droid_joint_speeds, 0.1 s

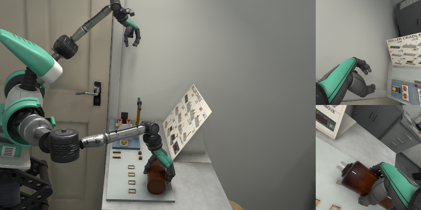R joints 136 74 -122 94 85 -72 42, 544 -430 908, -23 11 -97, 90 -36 -26, 80, tips 15 0 124, 21 100 126, 4 91 125, -12 90 121, -27 90 109. L joints 151 2 -95 23 86 -105 36, 592 139 1330, 0 0 -100, -93 -37 0, 37, tips 15 -21 124, 24 -73 125, 6 -73 125, -10 -40 66, -22 -39 59. Torso joints 168. Base. Camera 31 -1464 1648, 40 85 -35, 92 -39 10

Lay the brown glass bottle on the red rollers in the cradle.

[0.00, 0.01, 0.00, 0.01, 0.00, 0.00, 0.00, 0.17, 0.000, 0.000, 0.000, 0.000, 0.000, 0.000, 0.000, -0.016, 0.000, 0.000, 0.013, 0.000, 0.000, 0.000, 0.000, 0.00, 0.02, 0.00, 0.03, 0.00, 0.00, 0.01, 0.61, 0.000, 0.000, 0.000, 0.000, 0.000, 0.000, 0.000, 0.000, 0.000, 0.000, 0.000, 0.000, 0.000, 0.000, 0.000, 0.000, 0.000, 0.000, 0.00]
